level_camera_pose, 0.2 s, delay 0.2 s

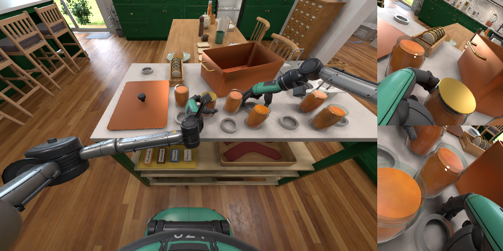R 292 401 418, 0 100 -1, -87 0 49, 67, tips 15 6 124, 23 89 126, 6 88 126, -10 40 66, -21 40 59. L 78 365 393, 69 44 58, 64 0 -77, 72, tips 15 -1 125, 24 -88 125, 6 -90 125, -10 -40 66, -21 -39 59. Base. Head 0 43. Camera 416, 0 79 61, 100 0 0
R573600354500600499413500549067t500500500i500500500m500500500r500500500l500500500 L519591348569544558564500423072t500500500i500500500m500500500r500500500l500500500 B500500500 E500500

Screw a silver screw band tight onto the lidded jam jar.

R573600354500600499413500549050t500514499i500494500m500493499r500500499l499500500 L519591348569544558564500423061t500495500i500507500m500508500
